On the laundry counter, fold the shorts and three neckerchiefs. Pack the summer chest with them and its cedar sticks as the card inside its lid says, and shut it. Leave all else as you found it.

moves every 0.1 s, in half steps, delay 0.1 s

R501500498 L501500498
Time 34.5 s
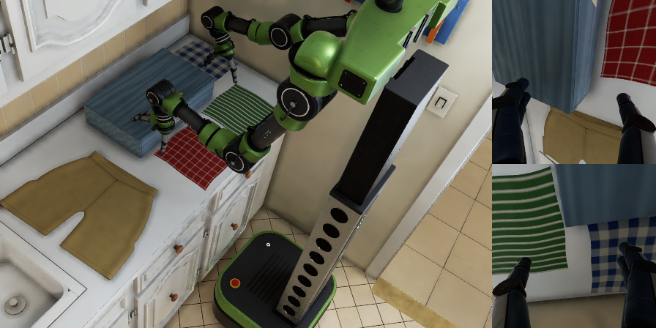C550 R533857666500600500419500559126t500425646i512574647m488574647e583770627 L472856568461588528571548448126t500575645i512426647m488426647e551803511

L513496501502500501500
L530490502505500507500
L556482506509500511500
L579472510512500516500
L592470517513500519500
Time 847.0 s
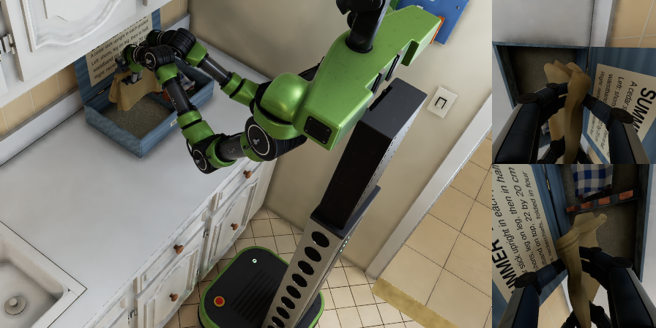C550 R461814619467591527570542442004t500489643i512511645m488511645e569803572 L444814595466591525427458554006t500512644i512489645m488488646e526806511

R455524530505498507500 L457524528506500508500
R465526525505500507500 L463524524
R474522517505500507500 L473520519506500505500
R486512509 L485512511
hold
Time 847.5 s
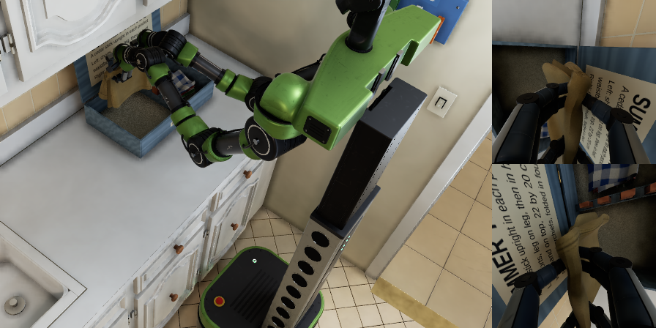C550 R453819625464588529568547444004t500489643i512511645m488511645e566799574 L436818601463589528429454553006t500512644i512489645m488488646e523803513

hold
hold
hold
hold
hold
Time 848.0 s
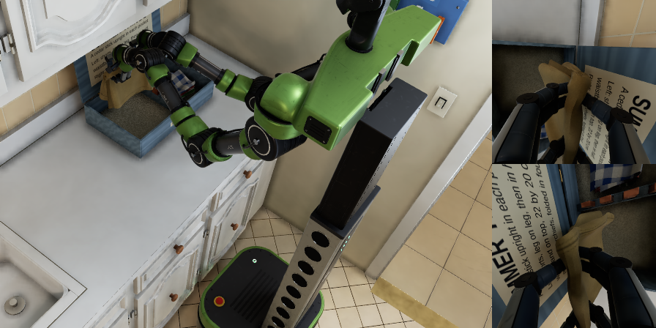C550 R453819625463588530568547444004t500489643i512511645m488511645e566799574 L436819601462588528429453552006t500512644i512489645m488488646e523803513

hold
hold
hold
hold
hold
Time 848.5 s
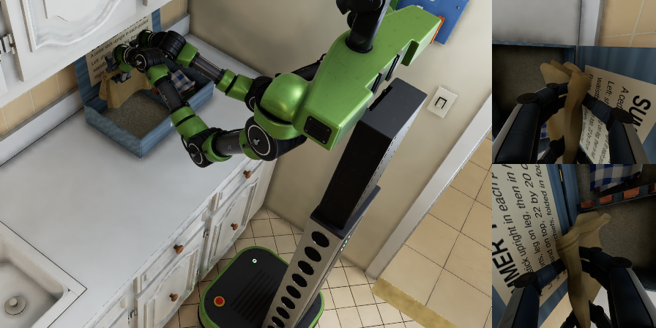C550 R453819625463588530568547444004t500489643i512511645m488511645e566799574 L436819601462588528429453552006t500512644i512489645m488488646e523803513

hold
hold
hold
hold
hold
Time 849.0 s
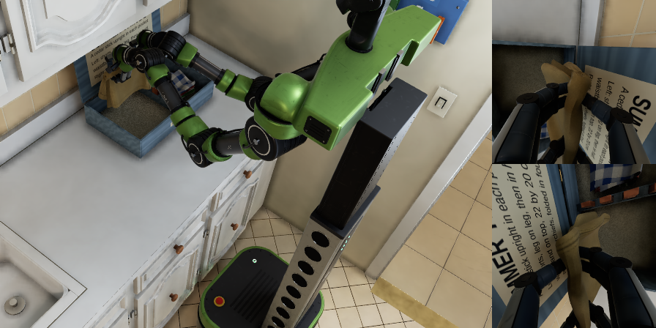C550 R453819625463588530568547444004t500489643i512511645m488511645e566799574 L436819601462588528429453552006t500512644i512489645m488488646e523803513

hold
hold
hold
hold
hold
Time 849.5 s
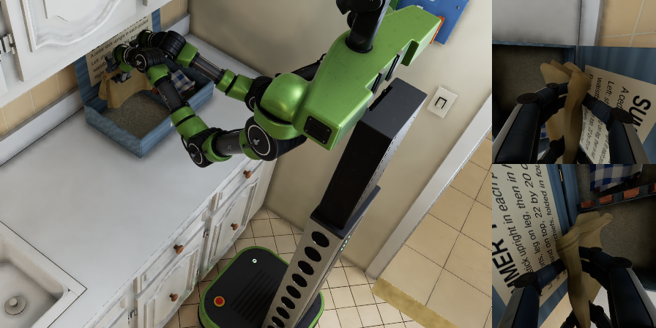C550 R453819625463588530568547444004t500489643i512511645m488511645e566799574 L436819601462588528429453552006t500512644i512489645m488488646e523803513

hold
hold
hold
hold
hold
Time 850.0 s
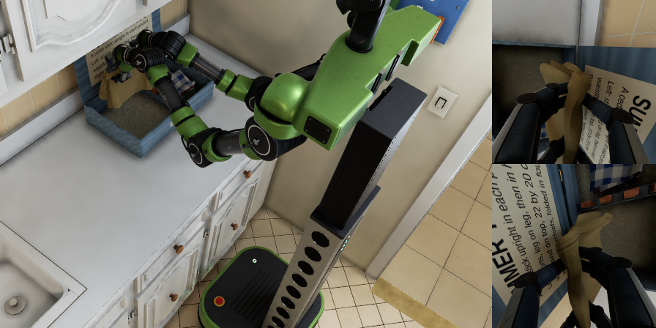C550 R453819625463588530568547444004t500489643i512511645m488511645e566799574 L436819601462588528429453552006t500512644i512489645m488488646e523803513

hold
hold
hold
hold
hold
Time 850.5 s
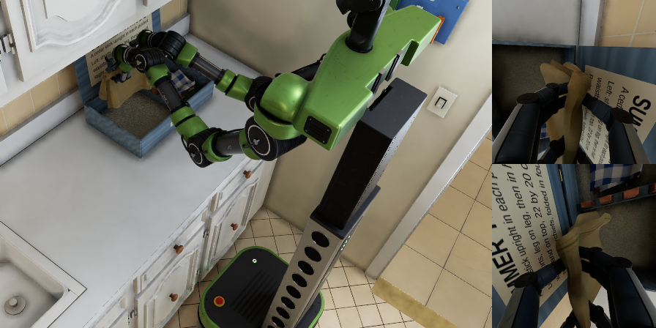C550 R453819625463588530568547444004t500489643i512511645m488511645e566799574 L436819601462588528429453552006t500512644i512489645m488488646e523803513

hold
hold
hold
hold
hold
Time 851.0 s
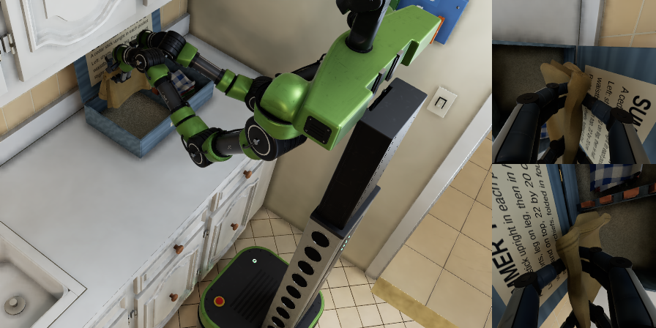C550 R453819625463588530568547444004t500489643i512511645m488511645e566799574 L436819601462588528429453552006t500512644i512489645m488488646e523803513

R500506500 L501506498
R497512500502500501500 L498512499500500503500
R496522502503500503500 L496522502502500504500
R493526502505500504500 L493526502503500505500
R492530503506500505500 L492530503506500505500
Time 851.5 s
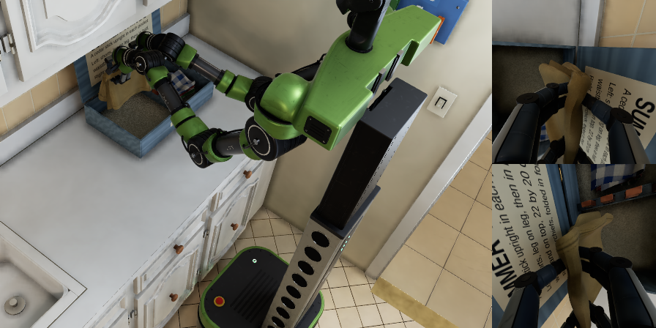C550 R452822625462587531567549444004t500489643i512511645m488511645e566800574 L435822601461587528430452552006t500512644i512489645m488488646e523804512

R490530505505500507500 L489528504505500507500
R489528506505500507500 L489528506505500507500
R488526508505500507500 L488526508505500507500
R485526511 L485526511505500507500
R484524512505500507500 L482524511505500507500
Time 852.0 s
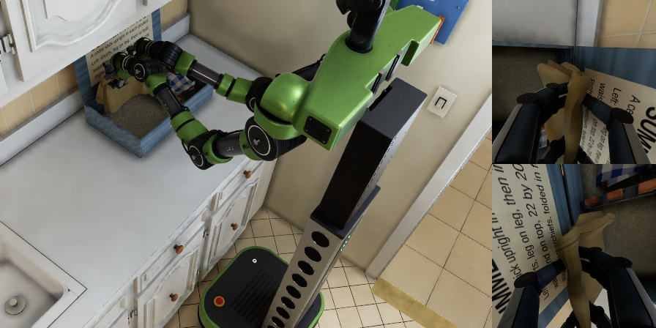C550 R449828627459585534565553446004t500489643i512511645m488511645e566799574 L432828603457585531432447550006t500512644i512489645m488489646e523804512

R484524512506500505500 L481522513505500507500
R482524511506500505500 L482524511506500505500
R482522511505500507500 L482524511506500505500
R481522513505500507500 L482524511505500507500
R482522514505500507500 L481520513505500507500
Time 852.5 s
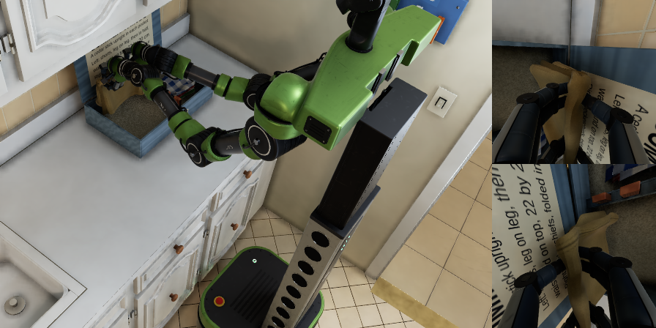C550 R444833630455582537563558448004t500489643i512511645m488511645e563797575 L427833606453582534434442548006t500512644i512489645m488489646e522802513

R482520514506500505500 L481520513505500507500
R481520513505500507500 L481520513505500507500
R482520511503500505500 L482520511503500505500
R485516511503500505500 L485516511503500505500
R489512506 L488512508
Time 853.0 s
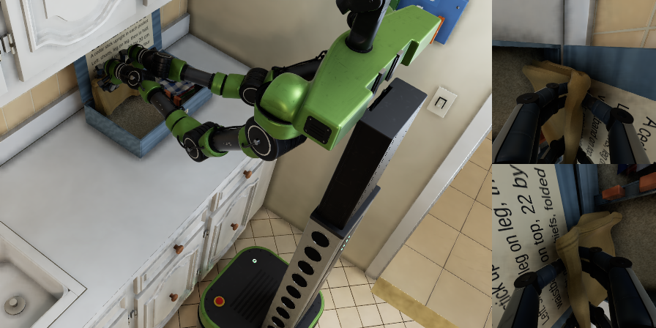C550 R440837633452578539560562450004t500489643i512511645m488511645e559792577 L423837609450578536437438547006t500512644i512489645m488489646e519799516

R495506503 L495508503503500503500
R499502502502500501500
hold
hold
hold
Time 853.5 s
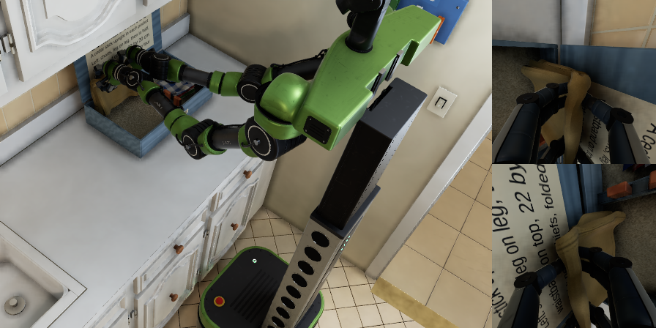C550 R439838634451578540560563450004t500489643i512511645m488511645e558790578 L422838610449577537438437546006t500512644i512489645m488489646e518798516

hold
hold
R504498498
hold
hold
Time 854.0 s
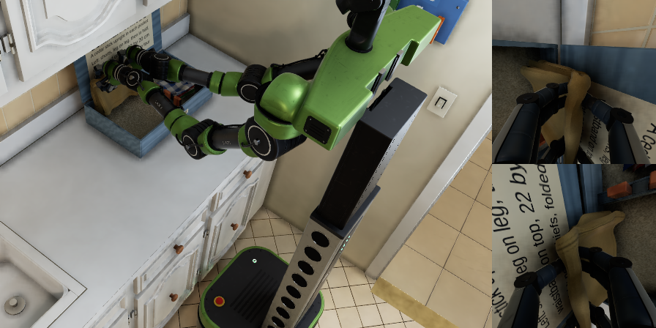C550 R439838634451578540560563450004t500489643i512511645m488511645e558791578 L422838610449578537438437546006t500512644i512489645m488489646e518798516

hold
R503500497
R503502497 L503502500
R505508497 L504508498
R505516497 L505516497
R510524495 L508524494
R512526492 L511526494
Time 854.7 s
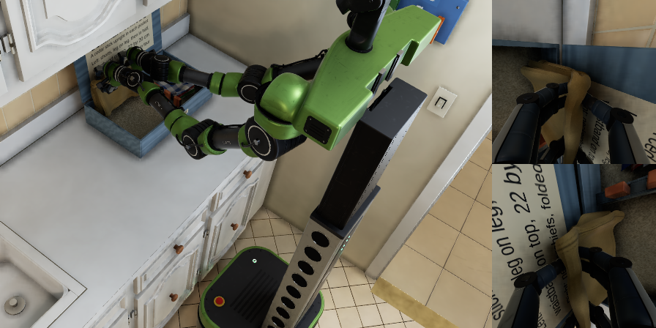C550 R439840633451578540560563450004t500489643i512511645m488511645e558791577 L422841610449578537438437546006t500512644i512489645m488489646e518798516

R516526490 L515524489
R520524486 L520522486
R524520484 L524520481
R527516481 L527518481
R530514481498500499500 L527514481498500499500
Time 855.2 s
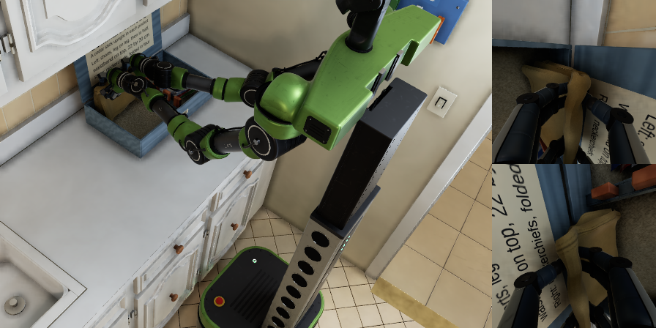C550 R443846631451578540560563451004t500489643i512511645m488511645e562796575 L426846607449578537438437546006t500512644i512489645m488489646e522802513

R530512481 L527512481
R529510483498500499500 L527510481
R527510481500500497500 L528512480498500496500
R527512481498500496500 L528512480
R527514481 L527512481497500495500
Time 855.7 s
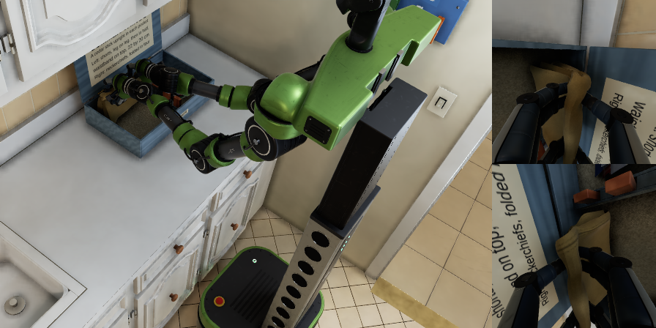C550 R449848627453579539561561450004t500489643i512511645m488511645e568802573 L432848603451579536436439547006t500512644i512489645m488489646e526807509

R527516481495500496500 L527516481495500496500
R526516483495500496500 L526516483495500496500
R526516483495500496500 L526518483495500496500
R524518484497500495500 L524518484497500495500
R524520484495500493500 L524518484497500495500
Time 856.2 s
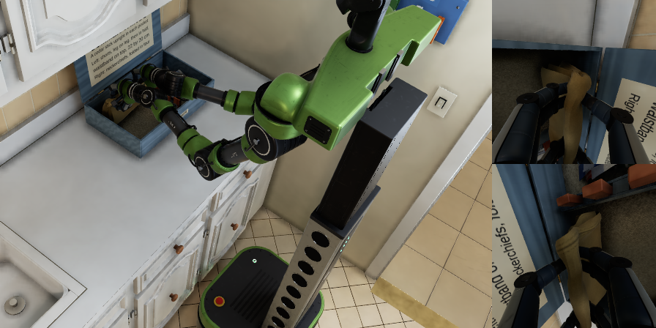C550 R454852623455582537563558448004t500489643i512511645m488511645e573806571 L437852599453582534434442549006t500512644i512489645m488489646e530810505

R523520486495500493500 L524522484495500493500
R523522486495500493500 L522522484495500493500
R520522486495500493500 L519522487495500493500
R516518488494500495500 L516518488497500495500
R512512492 L512512492495500496500
